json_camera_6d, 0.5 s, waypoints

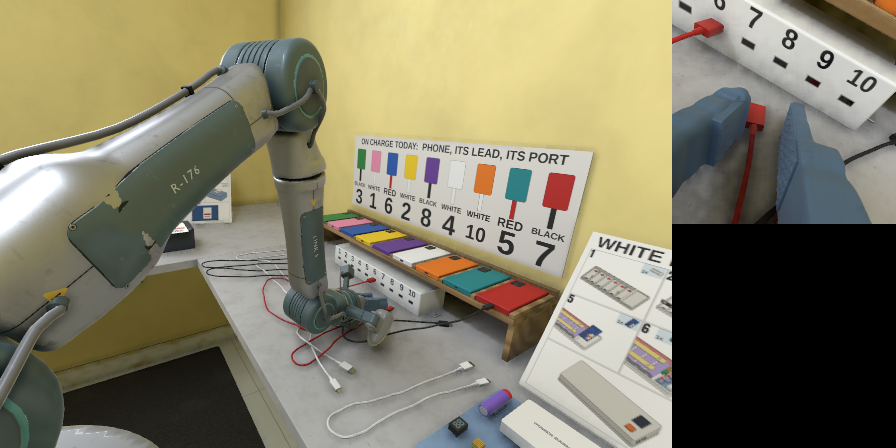R 107 194 793, 62 17 76, 76 12 -64, 26. Base. Camera 426, 4 -96 -28
{"arm": {"position": [0.107, 0.194, 0.793], "rotation": [0.197, -0.979, 0.051, 0.757, 0.119, -0.643], "gripper": 0.026}, "base": [0.000, 0.000, 0.000]}

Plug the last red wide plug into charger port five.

{"arm": {"position": [0.106, 0.191, 0.811], "rotation": [0.235, -0.971, 0.033, 0.674, 0.138, -0.726], "gripper": 0.020}, "base": [0.000, 0.000, 0.001]}
